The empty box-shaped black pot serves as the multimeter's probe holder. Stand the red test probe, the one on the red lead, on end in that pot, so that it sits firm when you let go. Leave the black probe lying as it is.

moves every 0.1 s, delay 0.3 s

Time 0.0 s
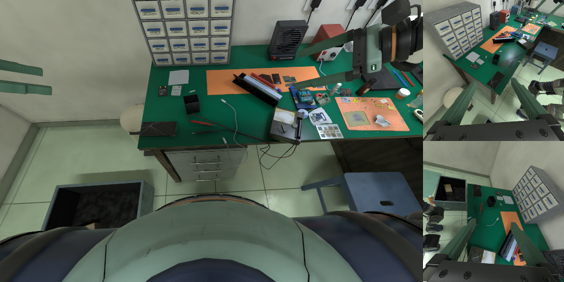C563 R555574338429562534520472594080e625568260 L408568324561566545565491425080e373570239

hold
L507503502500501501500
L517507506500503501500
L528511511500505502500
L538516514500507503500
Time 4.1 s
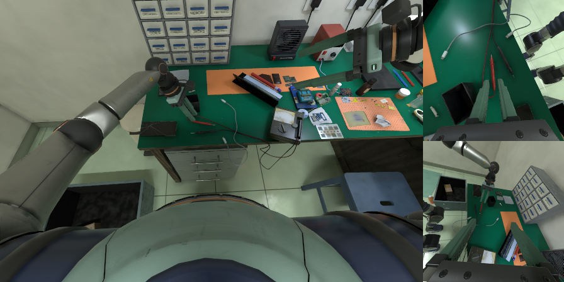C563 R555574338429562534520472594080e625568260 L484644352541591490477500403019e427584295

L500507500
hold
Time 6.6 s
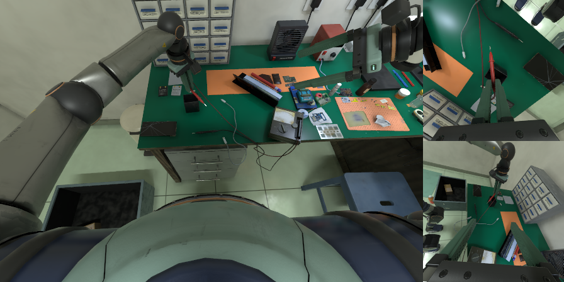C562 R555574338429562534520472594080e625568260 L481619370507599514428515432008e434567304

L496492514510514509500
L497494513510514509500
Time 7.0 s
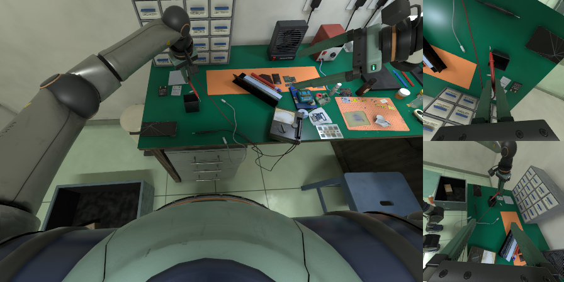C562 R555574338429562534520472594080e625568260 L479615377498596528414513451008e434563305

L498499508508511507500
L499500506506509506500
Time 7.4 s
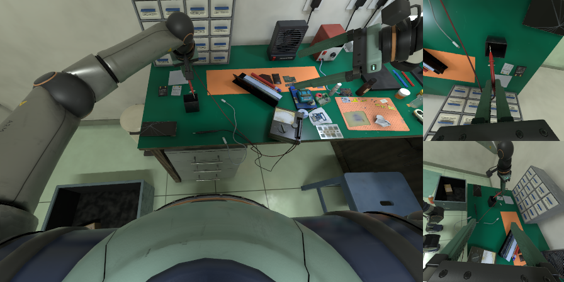C563 R555574338429562534520472594080e625568260 L478613381493590543404506471008e432562305

hold
hold
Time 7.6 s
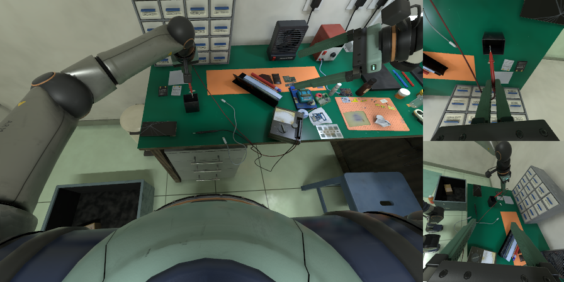C562 R555574338429562534520472594080e625568260 L478613382492588547403503477008e431562305

L502504497503500501500
L505508495507500502500
L507513492510500503500e495515495
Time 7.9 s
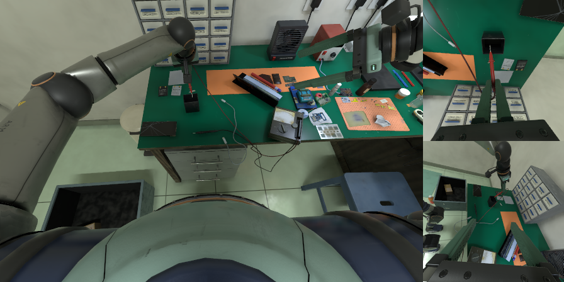C563 R555574338429562534520472594080e625568260 L478613383492588547403503477008e431562305

L508517491511499503500e497518494
L507521491510499502500
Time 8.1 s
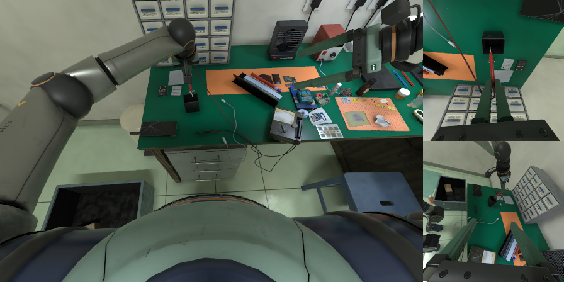C563 R555574338429562534520472594080e625568260 L478614382491587549403503477008e431563305

L505522493508500502500
L503520496505500501500e501508497
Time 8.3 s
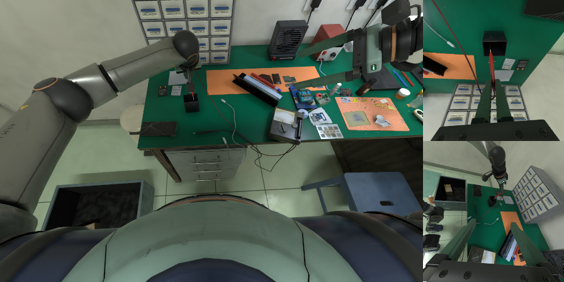C563 R555574338429562534520472594080e625568260 L480616381490583555403503477008e430565304

L502515498e502499501
L500511499e501498501
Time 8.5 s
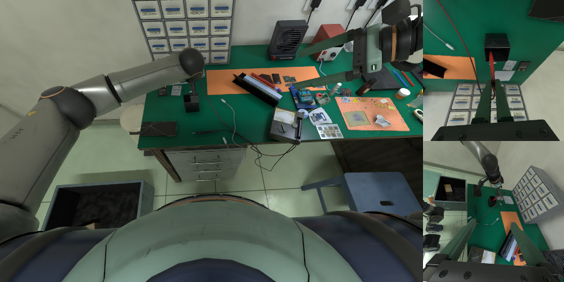C562 R555574338429562534520472594080e625568260 L481619379488579560403503477008e429569302

L500507500
L500504500
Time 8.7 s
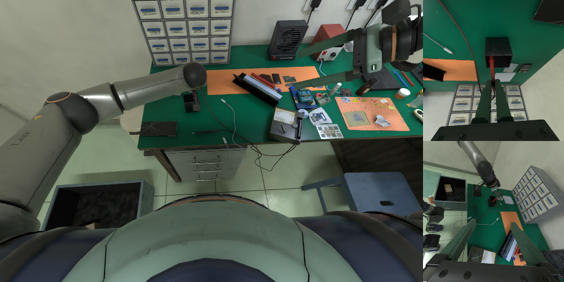C562 R555574338429562534520472594080e625568260 L482625378487575564403503477008e430571302

hold
hold
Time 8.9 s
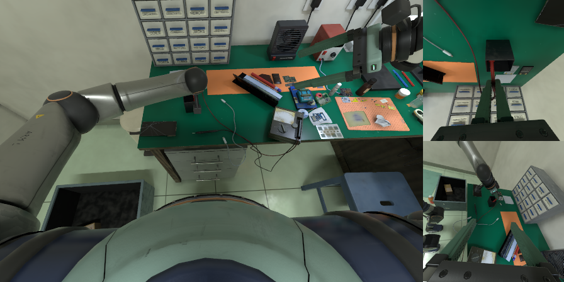C563 R555574338429562534520472594080e625568260 L482628377487575565403503477008e430571302

L500500500
L500502500
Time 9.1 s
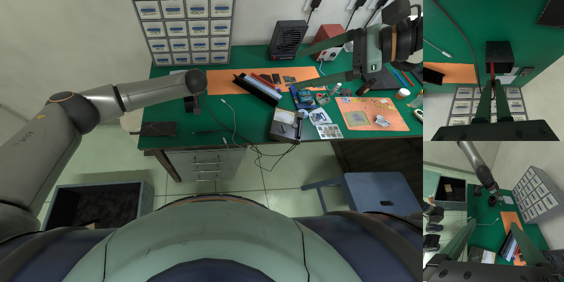C563 R555574338429562534520472594080e625568260 L482629377487575565403503477008e430571302

L500503500
L500504500
L500504500
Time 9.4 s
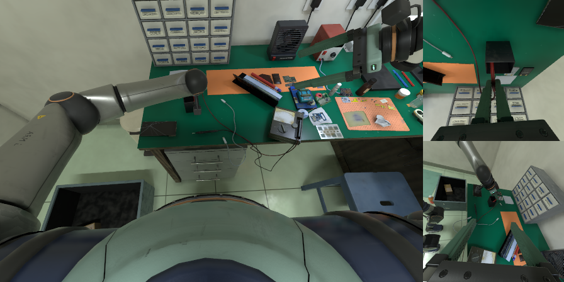C563 R555574338429562534520472594080e625568260 L482629378487575565403503477008e430571302

L500504500
L500500500
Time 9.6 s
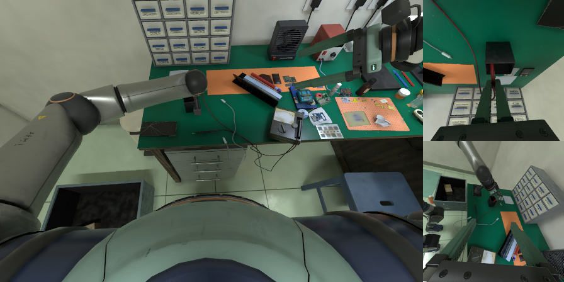C563 R555574338429562534520472594080e625568260 L482629378487575565403503477008e430571302

hold
hold
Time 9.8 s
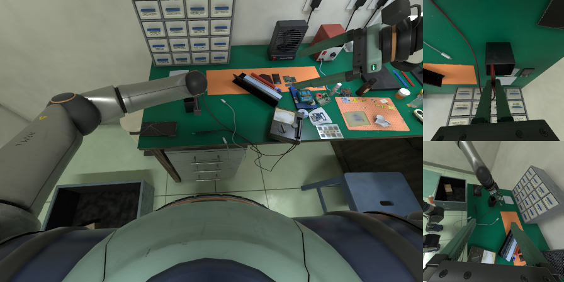C562 R555574338429562534520472594080e625568260 L482630378487575565403503477008e430572302

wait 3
L500500500500500500518
hold
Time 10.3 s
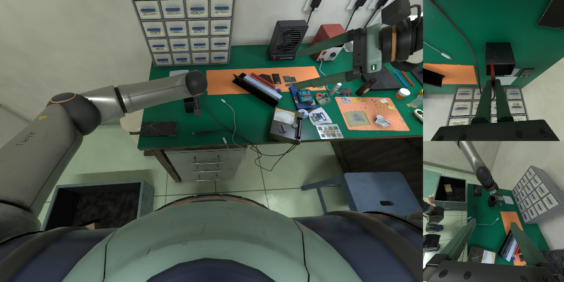C562 R555574338429562534520472594080e625568260 L482630378487575564403503477008e430572302

hold
hold
L500499499501500500505
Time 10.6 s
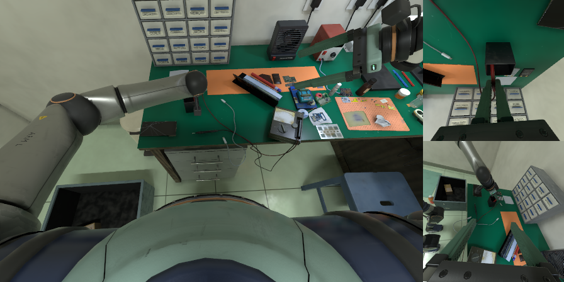C563 R555574338429562534520472594080e625568260 L482630378487575564403503477010e430572302

L501493496500500500500
L502487491498500500504
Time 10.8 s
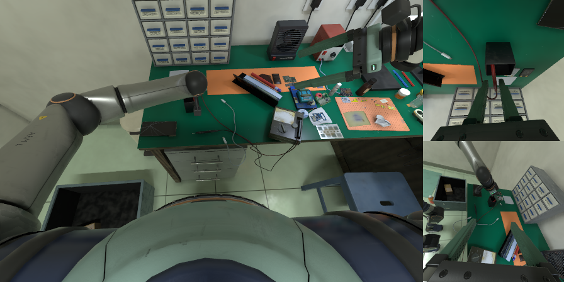C563 R555574338429562534520472594080e625568260 L482630378487575564403503477026e430572302

L503479486494500499500
L504476482489500498530
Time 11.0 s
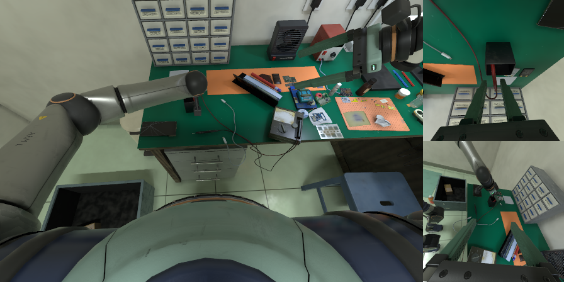C563 R555574338429562534520472594080e625568260 L482630378487575565403503477030e430572302

L504474479486500497500
L505474477486500497500
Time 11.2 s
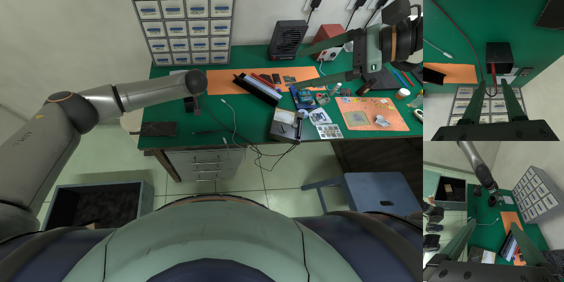C563 R555574338429562534520472594080e625568260 L482627376487576564403503477035e429570302

L504478480488500498500
L503483484491500499500
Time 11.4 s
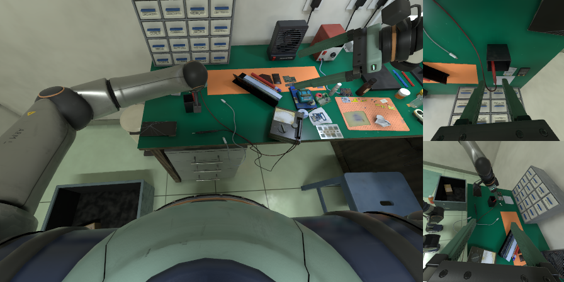C563 R555574338429562534520472594080e625568260 L483622372488580558403503477043e428567303

L502490491495500499500
L501497497
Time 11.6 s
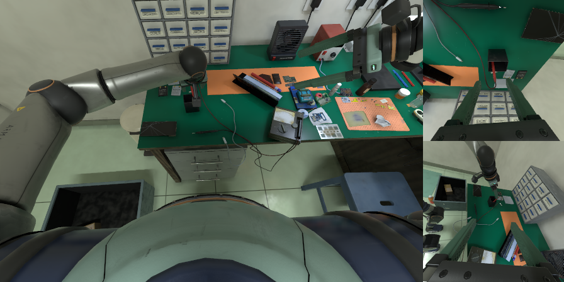C563 R555574338429562534520472594080e625568260 L484618368490585552403502477057e427564303

L500500500
hold
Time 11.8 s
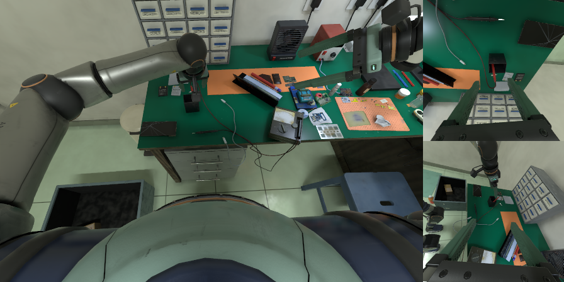C562 R555574338429562534520472594080e625568260 L485613364491589545403502477065e427562304

hold
hold
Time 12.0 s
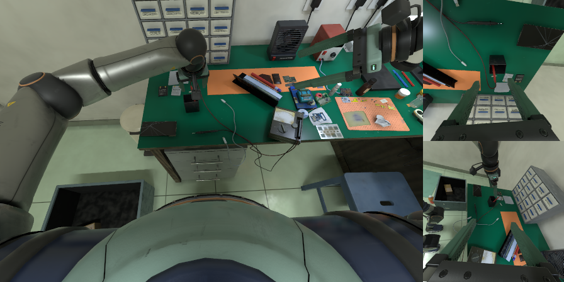C562 R555574338429562534520472594080e625568260 L485612362492590542403502477065e427561304

hold
hold
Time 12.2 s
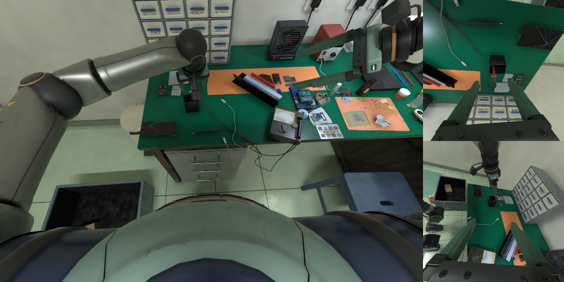C563 R555574338429562534520472594080e625568260 L485612362492590542403502477065e427561304

hold
hold
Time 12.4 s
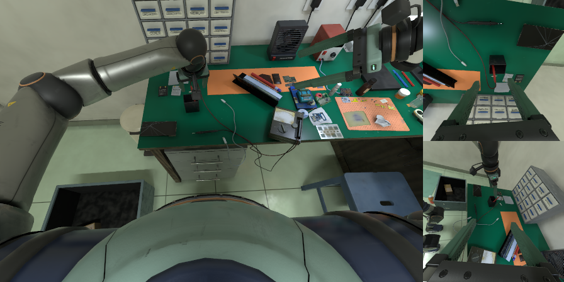C562 R555574338429562534520472594080e625568260 L485612362492590542403502477065e427561304

hold
hold
